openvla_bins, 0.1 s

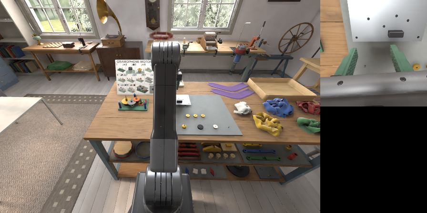R 91 -137 934, -1 75 66, 100 -4 6, 60. Base. Head 3 41. Camera 679, 0 -75 -66

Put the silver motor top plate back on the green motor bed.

142 133 132 128 132 131 139 128 128 128 128 128
